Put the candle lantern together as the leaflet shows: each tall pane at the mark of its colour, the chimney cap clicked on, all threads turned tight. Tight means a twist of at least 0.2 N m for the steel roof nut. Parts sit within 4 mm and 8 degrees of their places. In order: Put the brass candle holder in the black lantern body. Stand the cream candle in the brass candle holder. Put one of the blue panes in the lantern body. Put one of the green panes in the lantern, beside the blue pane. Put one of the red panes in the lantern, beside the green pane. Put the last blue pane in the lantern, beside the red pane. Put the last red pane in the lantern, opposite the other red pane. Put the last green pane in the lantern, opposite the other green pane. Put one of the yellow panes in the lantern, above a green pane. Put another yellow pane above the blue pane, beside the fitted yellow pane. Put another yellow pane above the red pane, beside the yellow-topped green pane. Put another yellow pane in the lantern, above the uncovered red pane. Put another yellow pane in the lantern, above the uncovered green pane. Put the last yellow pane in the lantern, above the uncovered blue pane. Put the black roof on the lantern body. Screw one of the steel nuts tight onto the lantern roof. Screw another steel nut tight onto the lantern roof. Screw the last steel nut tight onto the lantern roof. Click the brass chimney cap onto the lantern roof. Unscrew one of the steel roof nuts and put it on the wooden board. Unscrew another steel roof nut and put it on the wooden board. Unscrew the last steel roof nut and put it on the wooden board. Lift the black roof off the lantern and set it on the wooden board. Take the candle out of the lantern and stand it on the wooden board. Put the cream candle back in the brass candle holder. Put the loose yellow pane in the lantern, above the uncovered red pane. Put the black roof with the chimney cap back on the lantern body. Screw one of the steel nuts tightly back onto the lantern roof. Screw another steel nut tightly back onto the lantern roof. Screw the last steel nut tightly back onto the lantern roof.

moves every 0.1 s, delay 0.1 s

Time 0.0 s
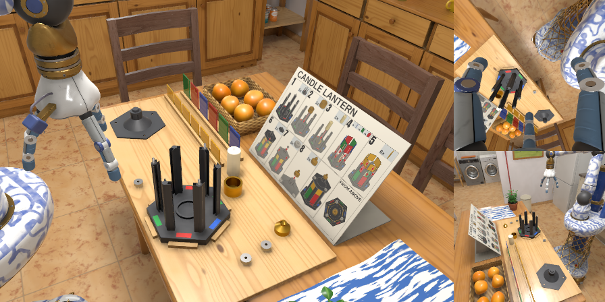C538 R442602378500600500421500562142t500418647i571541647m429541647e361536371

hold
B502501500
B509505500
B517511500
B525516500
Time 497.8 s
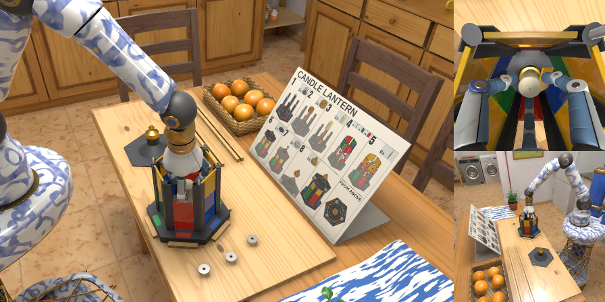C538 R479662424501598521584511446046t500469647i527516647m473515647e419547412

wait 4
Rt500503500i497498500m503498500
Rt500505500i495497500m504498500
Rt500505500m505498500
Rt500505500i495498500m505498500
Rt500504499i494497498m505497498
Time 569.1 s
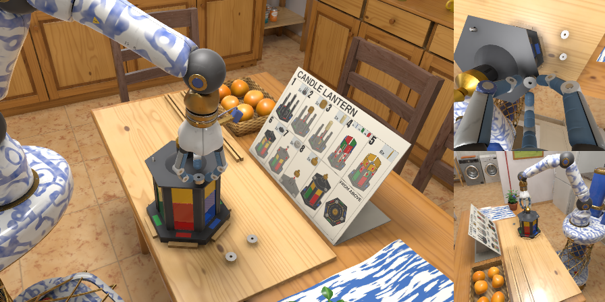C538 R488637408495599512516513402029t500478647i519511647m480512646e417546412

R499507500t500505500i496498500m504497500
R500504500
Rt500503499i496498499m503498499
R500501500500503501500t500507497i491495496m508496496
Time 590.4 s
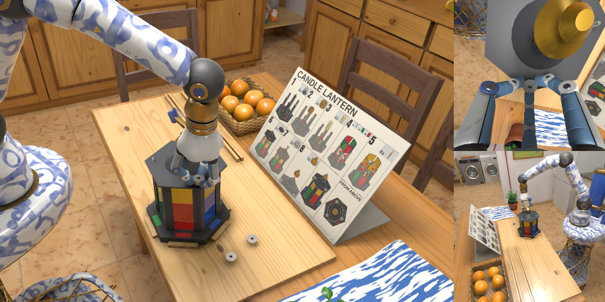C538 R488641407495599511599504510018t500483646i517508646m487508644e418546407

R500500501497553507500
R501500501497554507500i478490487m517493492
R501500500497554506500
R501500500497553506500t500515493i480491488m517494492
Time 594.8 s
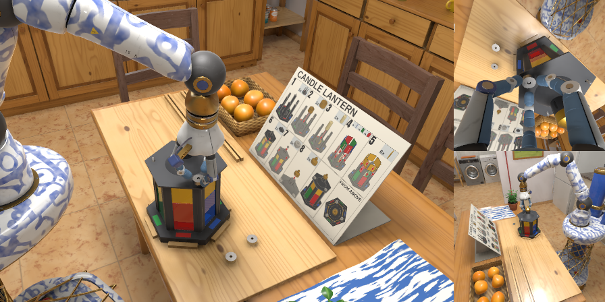C538 R488638407495599510439488578028t500478646i519511646m481510646e416547399

R500499500503451494500
R500499500502469496500
hold
hold
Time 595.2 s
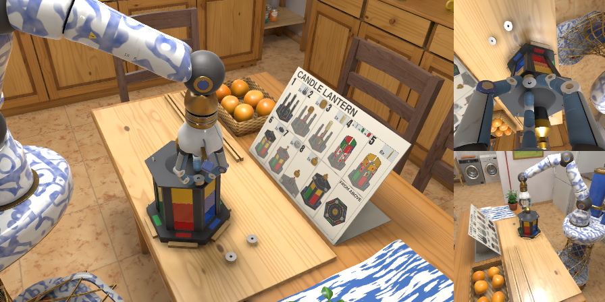C538 R488638407495599510405492531028t500478646i519511646m481510646e416548395

hold
hold
R500504500
R500508499t500502500i498499500m502500500
R500507499t500504500i496497500m504499500
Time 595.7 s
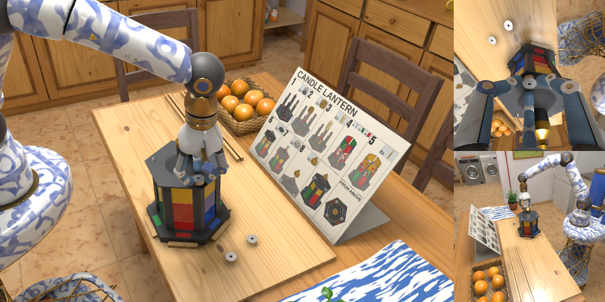C538 R488639407495599510405492531028t500478646i519511646m481510646e416548395

R500503500
R500501500t500503499i496497498m504498499
R500501500500504501500t500510495i486492492m513492493
R500501500499524503500t500518490i477487484m522487485
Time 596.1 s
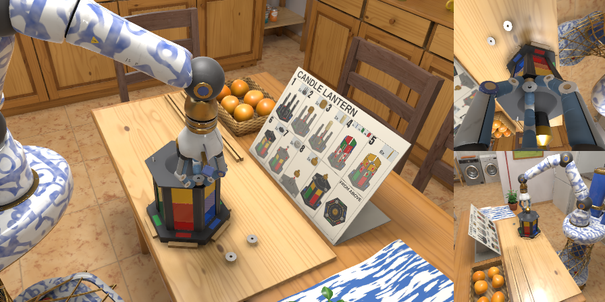C538 R488641407495599510406492532022t500482646i517510646m484510646e417548394

R501500500497545505500t500512494i483490491m516490491
R500500500497555506500t500515492i479488487m519487487
R500500500497557507500t500518491i476486484m522484485
R500500500497557507500i474486482m522484484
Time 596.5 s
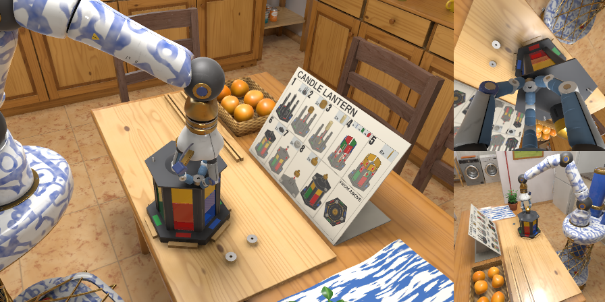C538 R489641407495599511448489584019t500483645i516509646m486510645e417547398

R500500500497556507500
R500500500497556507500m520484485
R500500500497557507500
R500500500497557506500i476485483m519484486
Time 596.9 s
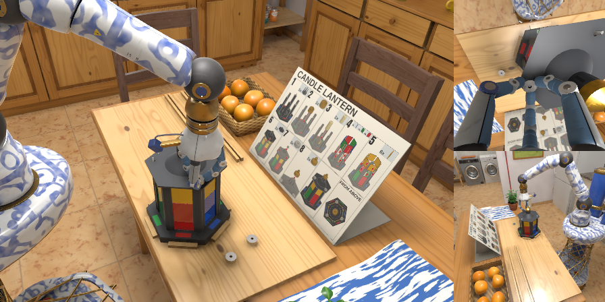C538 R489641407495599510531492595018t500483645i516509646m487510644e418547403

R500500500497557506500
R500500500497557507500t500518490i476486484m518485487
R500500500497557507500i477487484m517486488
R499500500497556506500e501500506
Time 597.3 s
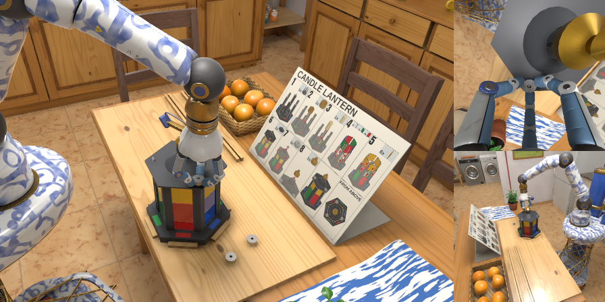C538 R489641407495599510593501536018t500482646i515508645m487509644e418547408

R499499500497556506500i478488485m516487489
R499499500497557506500t500520489i478487485m517486489
R500499500497557506500
R500499500497557506500i477487485m518485488
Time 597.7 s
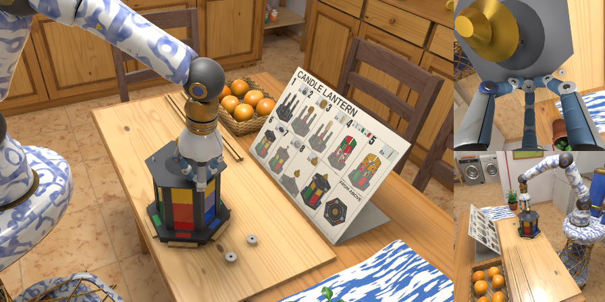C538 R489641407495599510587509452018t500482646i515508645m487509644e418546411

R500500500497557507500
R500500500497557506500t500516492i483492491m511488493
R501499500497557506500i481492489m511486492
R501500500497557506500t500519490i478492488m513483490
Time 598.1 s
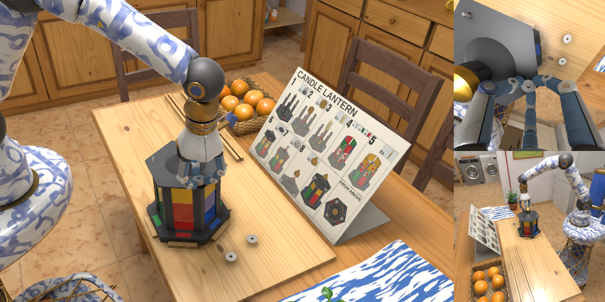C538 R488641407495599511519511402019t500481646i517505645m488511644e419547416

R501500499496557506500t500516492i482494490m513489491
R499499500496557506500t500504498i495501498m506495497e501501508
R499499499497553506500t500498501i502505502m500498500
R499499499498533503500t500497501i503505502m498498500
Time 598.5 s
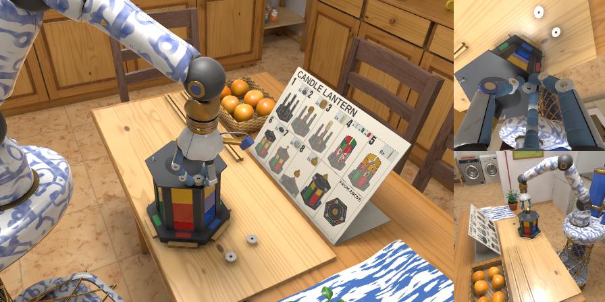C538 R489641407495599510438505422019t500482646i516498643m490516644e420548420

R499499501499512501500t500497500i504506502m497498500
R500497502t500497500i503504501m496498500
R501495500500496500500i502503500
R501494500501476499500t500499500m497497500
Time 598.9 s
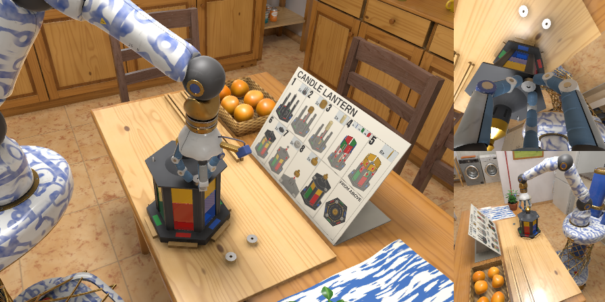C538 R488640407495599510424503435026t500478646i519506645m486514645e420548422

R500495501502455498500i501502500m498498500
R500497500502446497500i501504501m496499501
R500499500503445495500i500505501m496499501
R500500500505445494500t500504499i495501500m501497500
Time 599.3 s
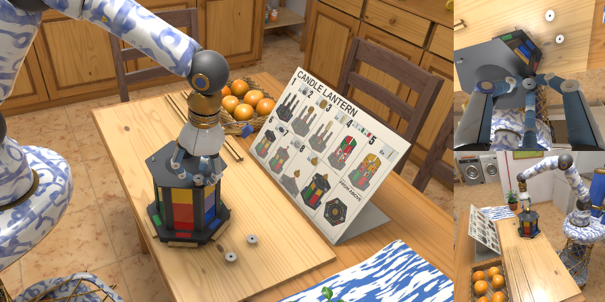C538 R489638407492599508480506402028t500477646i520508646m483512645e420547420

R500500500506445493500t500501500i499502501m499499501
R500499500506445493500t500504498i495498498m505497498
R499499500505445494500t500499501i501501501m499501501
R499500500504445494500
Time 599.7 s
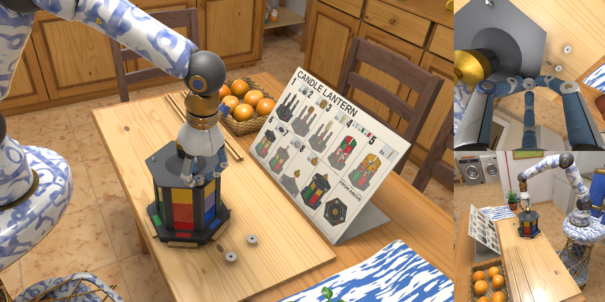C538 R489638407495599511561512421023t500480645i517510645m484510645e418546415

R500500500503445494500
R500500500503445494500
R500500500503445494500
R500500500499444494500
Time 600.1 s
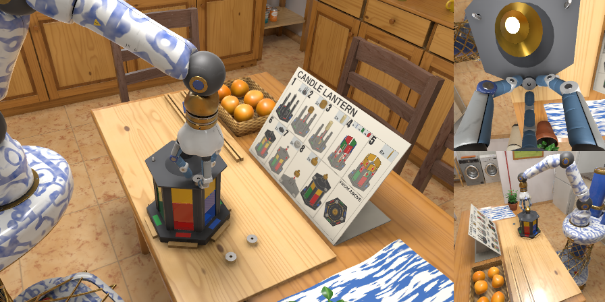C538 R488638407495599510600506494027t500478647i518511647m482511646e417546411

R500499501495448493500
R500499502495469495500
R499500501498490498500
hold
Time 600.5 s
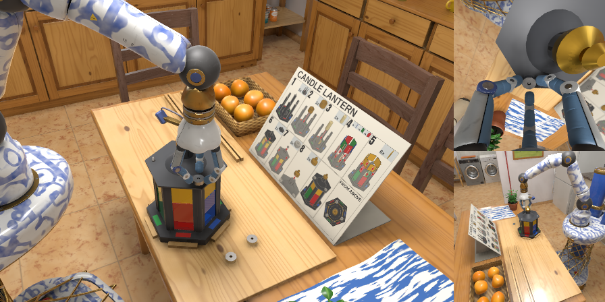C538 R488638407499600503586500552027t500478647i518511647m482511646e415545410

R500500500500500500500
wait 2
R499503500
R498505500t500503500i497498500m502498500
R499505500t500504498i496497498m504497498
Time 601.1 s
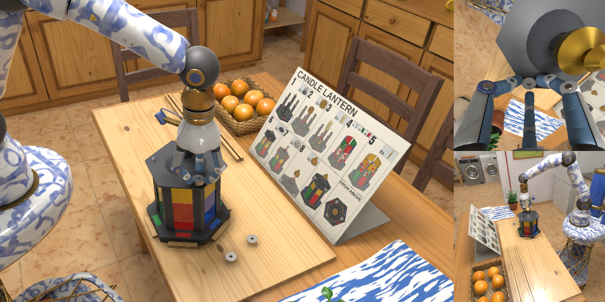C538 R488639407499600503585499552027t500478647i518511647m482511646e415544410

R500504500t500513494i484491492m515491492
Rt500520489i475485483m526485483
Rt500519490i475486484
Rt500522488i473484480m527483481
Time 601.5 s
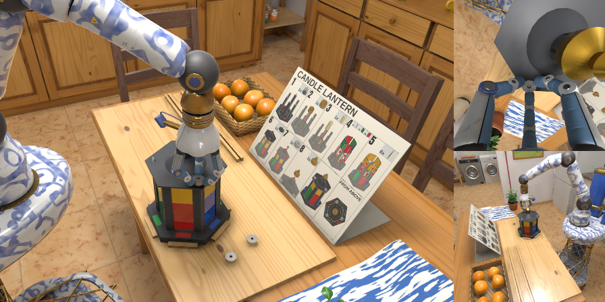C538 R488640408499600503585499552019t500483645i515509645m485509645e415545410

R499500500500501500500t500523487i472483479m527483480
R499500500500507501500t500522487
R499500500500513501500t500523487i472483478m528482479
R500500500500515500500t500522487m527481479
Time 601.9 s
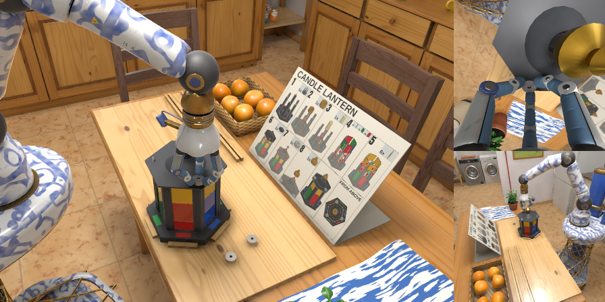C538 R488641407498600503589500546018t500483645i515508645m486511645e416545411

R499500500500515500500i471484479m525480480
R499500500499516501500i470486479m524479481
R499500501499516501500
R499500501500516500500t500522488i469488480m521477482
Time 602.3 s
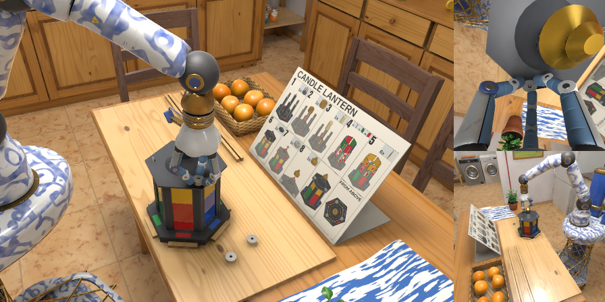C538 R488641407498600503597501524018t500483645i517506645m489513644e416545412

R499500501500516500500
R500500502500512501500t500521488i468491479m519476482
R500500502500508501500
R500500501500507500500t500520489i468493480m521481483
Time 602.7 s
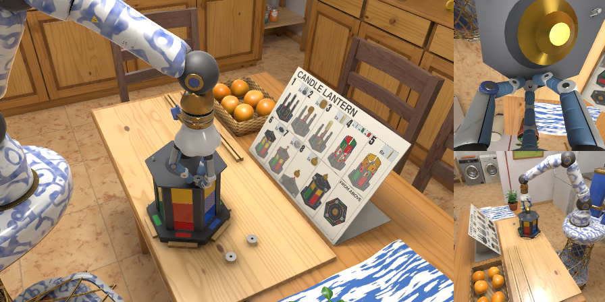C538 R488640407498600503600502505018t500483645i517504645m486509645e416545413

R500500500500506500500m522481483e499499497
R500500500500505500500i469494481m525480481
R500500499500506500500
R500500499500510500500
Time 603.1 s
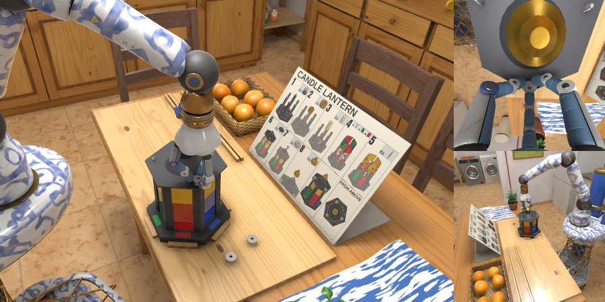C538 R488640408499600503600502497017t500484645i516504644m485510645e416545412

R500501499500513501500i469496482m524479481
R500501499499512501500
R500503499499508500500t500513493i475491484m527483481
R500504499500506500500m524485484
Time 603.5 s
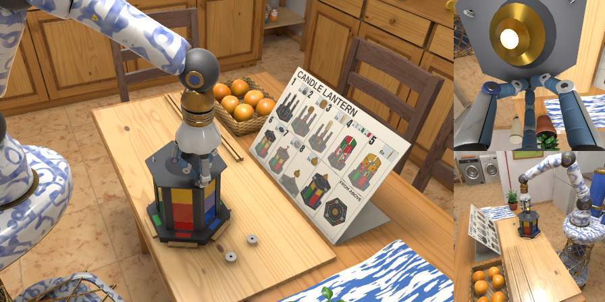C538 R488640408499600503598502481012t500489642i515502644m486509644e416545413

R499504499500506501500t500512492i475493484
R499504500500505501500t500512493i476493485m522486485
R499504500500506500500t500511494i476494486m521486486
R500504500500510500500m520486486
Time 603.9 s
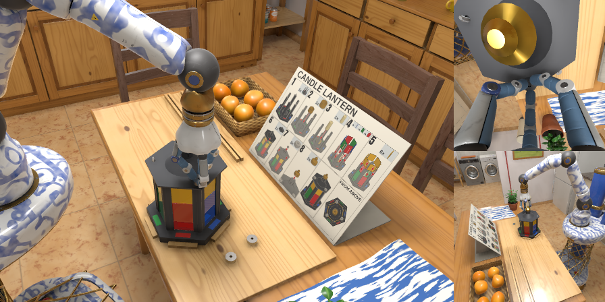C538 R488639407499600503596502473013t500489643i516501644m488510644e416545413

R500504500500513501500i476495486
R500504500500511501500t500511494m519485487
R500504501499508500500t500510494i476496487m518485488
R500504501499506500500
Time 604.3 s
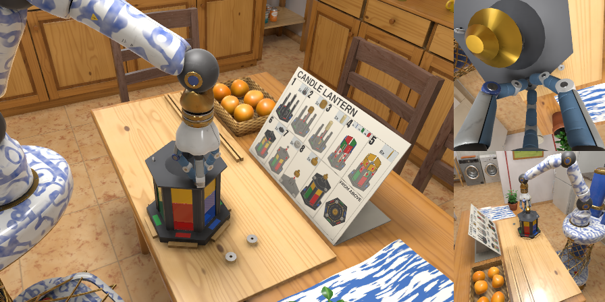C538 R488639407499600503591503459013t500489643i517499644m489512644e416545414

R500504501500505500500t500510495i477497488m516485488
R500504501500506501500
R501504501500506501500t500509495
R501504501500505500500m515484489
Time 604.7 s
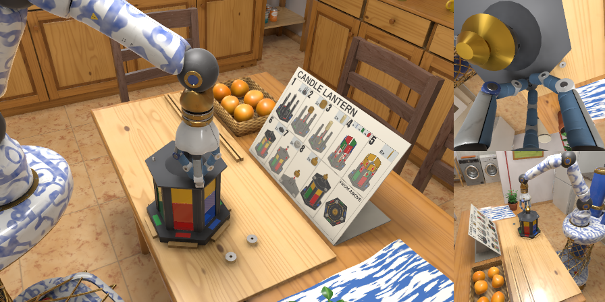C538 R488639407498600503587503451014t500489643i517499644m490513644e416545414

R500504501500505500500i478498489
R500504500500506500500
R501504500500506500500
R501504501500506500500
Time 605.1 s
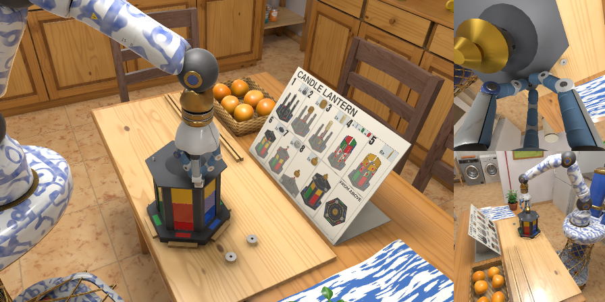C538 R488639407499600503583503444014t500489643i517498644m491514644e416544415

R501504501500505500500
R501504501500503500500
hold
hold
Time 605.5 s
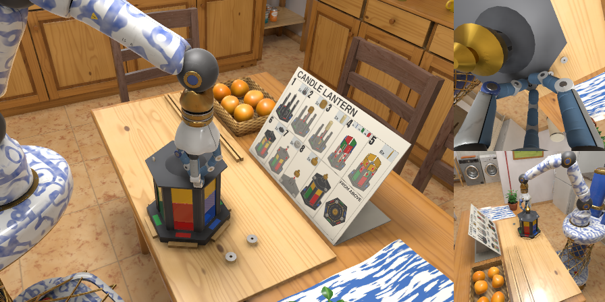C538 R488639407499600503580503440014t500489642i517497644m491514644e416545415

R501500500
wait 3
R500501500t500508496i482497490m514488490
R500503500t500502499i489501495m507492495
R500504500t500493503i500507501m496498501
